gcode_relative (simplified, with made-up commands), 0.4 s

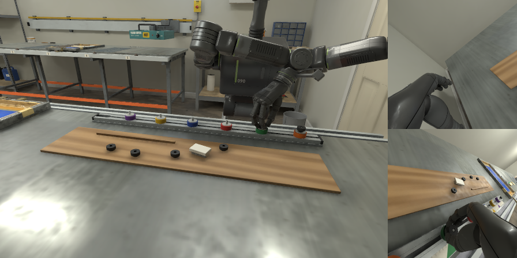R 472 52 45, 1 1 -100, 59 -81 0, 15, tips 15 38 124, 25 63 126, 6 72 126, -10 42 57, -22 42 51. L 504 383 333, 0 0 -100, -100 0 0, 96, tips 15 12 123, 21 -106 124, 4 -106 125, -13 -107 122, -28 -104 102. Base. Camera 1186 -51 337, -89 -17 -42, -20 98 2

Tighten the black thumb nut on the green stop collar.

T1 G91 G1 X-5.0 Y-2.4 Z-0.9 A0.2 B0.6 C4.4 S16.9
T1 M100 (thumb) -1.6 -27.1 12.0
T1 M100 (index) 3.5 17.2 4.9
T1 M100 (middle) 0.5 14.4 3.9
T1 M100 (ring) 0.3 -1.1 0.0
T2 G91 G1 X0.5 Y0.2 Z-0.3
